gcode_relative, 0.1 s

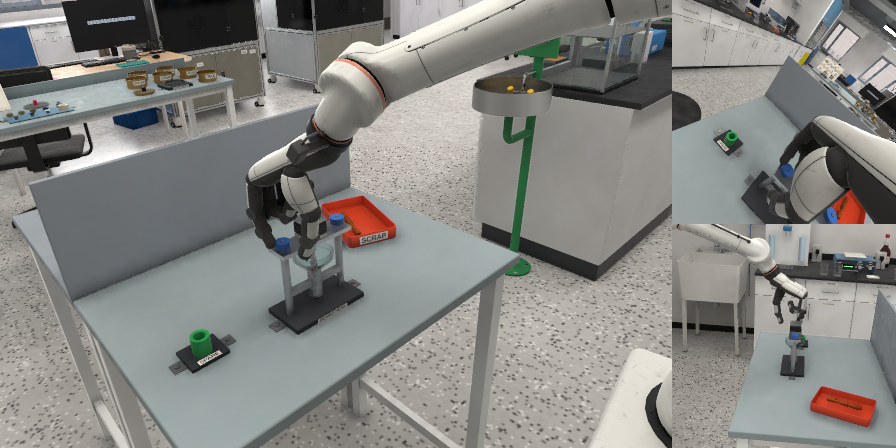R 658 141 172, 0 0 -100, 100 6 0, 29, tips 21 31 176, 24 101 178, 9 62 106, -14 57 93, -30 56 85. Base. Camera 137 623 574, 58 -67 -47, -77 -63 -5

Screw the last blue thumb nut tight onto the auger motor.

G91 G1 X0.0 Y0.0 Z0.0 A0.0 B0.0 C0.0 S29.6
